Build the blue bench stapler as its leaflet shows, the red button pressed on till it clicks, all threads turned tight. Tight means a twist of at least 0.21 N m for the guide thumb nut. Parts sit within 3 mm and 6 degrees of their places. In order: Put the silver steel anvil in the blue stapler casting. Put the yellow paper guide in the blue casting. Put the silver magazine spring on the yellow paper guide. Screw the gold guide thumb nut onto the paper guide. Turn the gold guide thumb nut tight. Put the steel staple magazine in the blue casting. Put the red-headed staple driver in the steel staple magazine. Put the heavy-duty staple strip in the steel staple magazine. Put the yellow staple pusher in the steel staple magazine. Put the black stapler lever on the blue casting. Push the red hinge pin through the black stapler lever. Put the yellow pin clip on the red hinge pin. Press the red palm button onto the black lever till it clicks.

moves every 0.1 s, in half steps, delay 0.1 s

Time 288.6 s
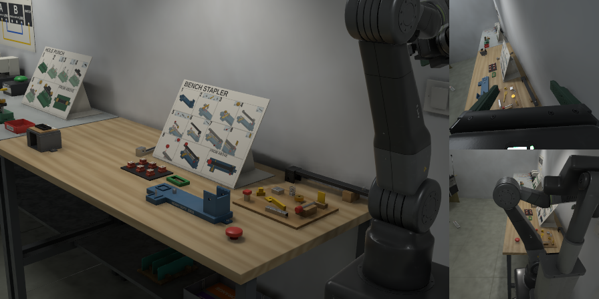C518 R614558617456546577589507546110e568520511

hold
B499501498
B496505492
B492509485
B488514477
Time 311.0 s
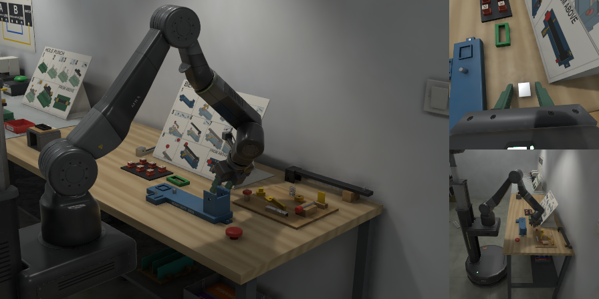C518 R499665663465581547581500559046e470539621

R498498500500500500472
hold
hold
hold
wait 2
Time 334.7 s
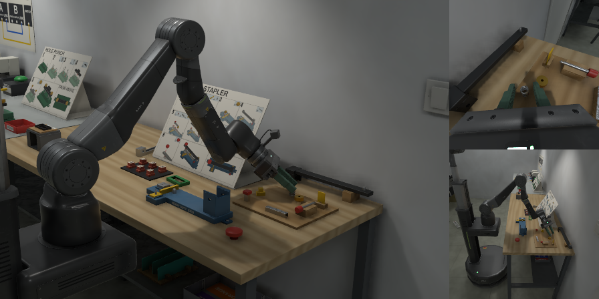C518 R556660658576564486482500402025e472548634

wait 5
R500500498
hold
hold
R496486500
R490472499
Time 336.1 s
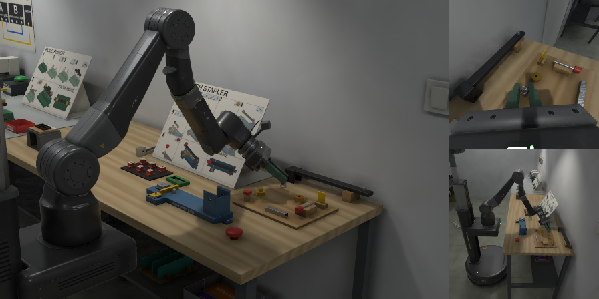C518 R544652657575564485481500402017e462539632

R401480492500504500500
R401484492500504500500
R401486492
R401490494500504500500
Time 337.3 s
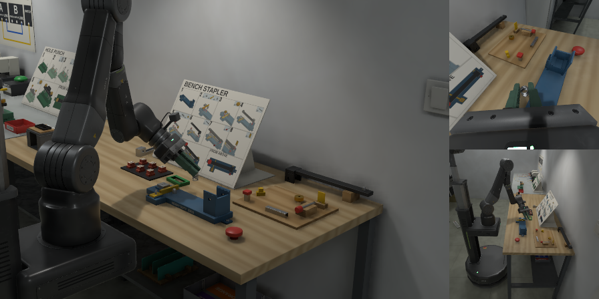C518 R479648653575563481475500403017e423526636

R439518494
R458520498500502502500
R478518498
R492512499
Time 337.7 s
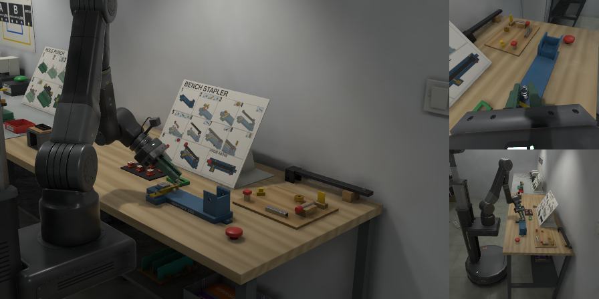C518 R468652652574564479473500404017e416528641

R498506498
hold
R500502498
hold
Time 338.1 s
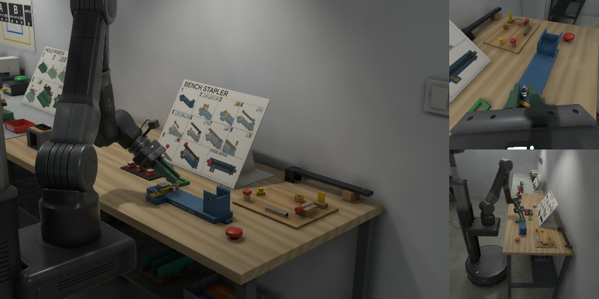C518 R468653652574564479473500404017e416528642

hold
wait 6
R500502500
R498506500
R498508500
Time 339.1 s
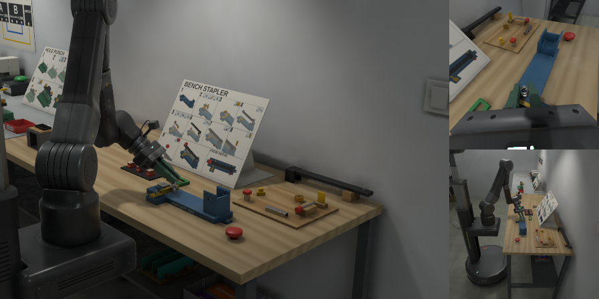C518 R468654652574564479473500404017e417529643

R500508498
R502510498
R500510498
R500510498
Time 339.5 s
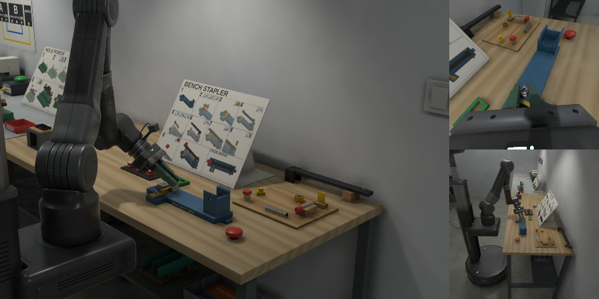C518 R468656652574564479473500404017e417530646

R500508498
R500508498
R500508498
hold
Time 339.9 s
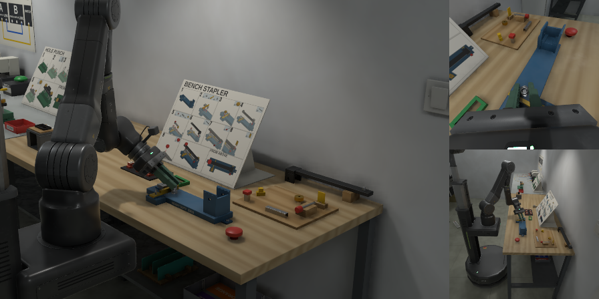C518 R468658652574563479473500404017e418532647

hold
R500500498500500500500
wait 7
R500500498500500500513
hold
hold
hold
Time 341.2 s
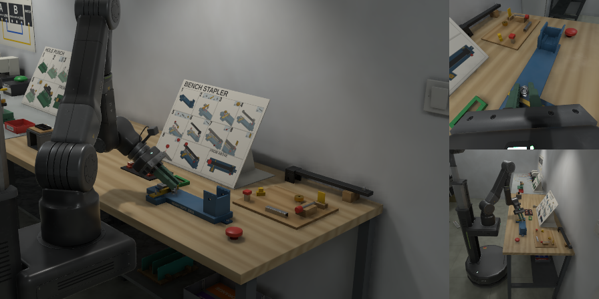C518 R468658652575563479473500404029e418532648

R500496500
R496486500
R498478500500502504500
R510476499503504510500
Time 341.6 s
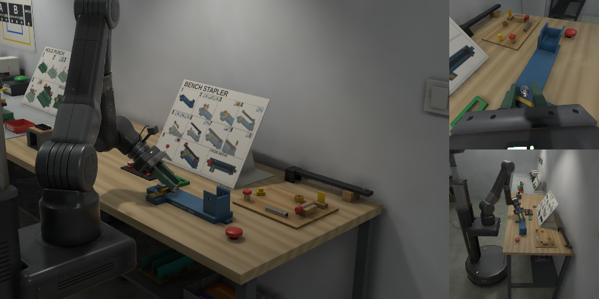C518 R467656652574564479473500404030e416530645

R528480497506508516518
R558484492508512521500
R584486492509514525500
R596488490508512523500
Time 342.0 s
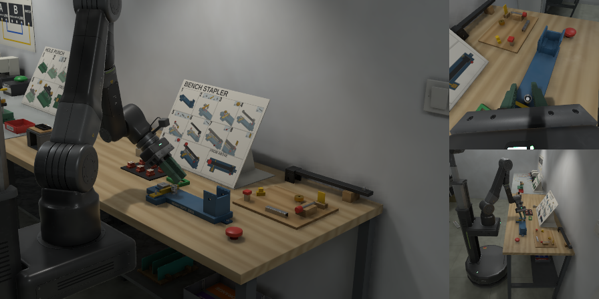C518 R477652652563574477466500406034e425524633

R598490492510512521500
R596492492510512521500
R596494492510510519500
R598496490510510519500
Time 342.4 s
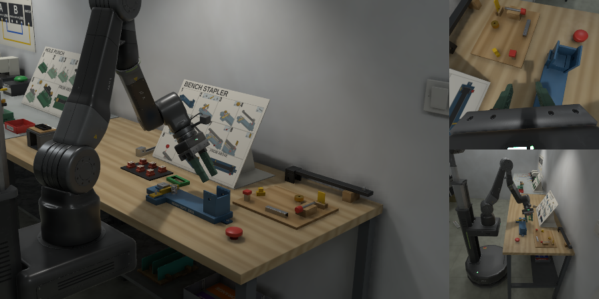C518 R498650650547586478458500409048e437524627

R598498490510512519500
R596498492510510519500
R596498492510510519500
R596498492512510517500
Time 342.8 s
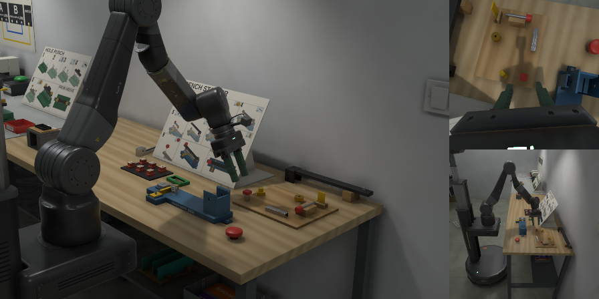C518 R520650649531593482450500413048e450529626

R596500492512512517500
R594500493512512519500
R592502495514512519500
R586504495514510517500
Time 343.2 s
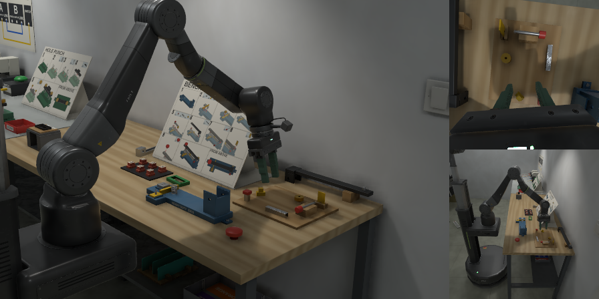C518 R539650648517598488443500418048e462536626

R574506495514510517500
R554508497512510515500
R532508499509508511500
R514506501507504505500
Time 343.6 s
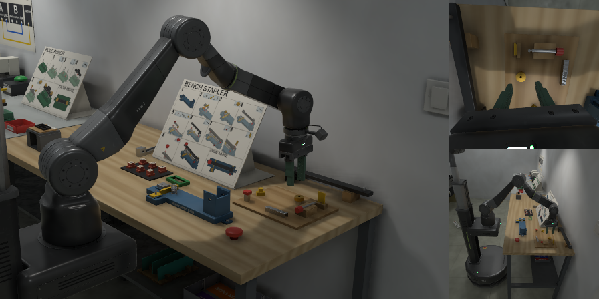C518 R557652647502600497436499423048e479548624

R504504500504502502500
hold
hold
R498498500500500500500
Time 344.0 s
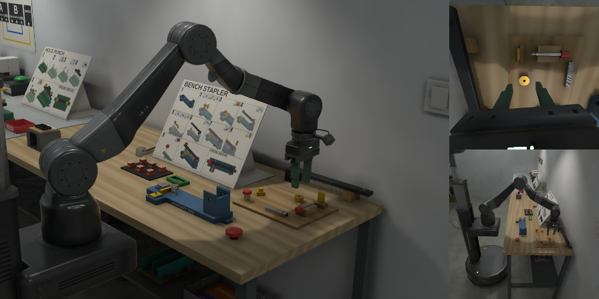C518 R558653647500600500435500424048e480549624

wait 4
R496498502
R494498503
hold
hold
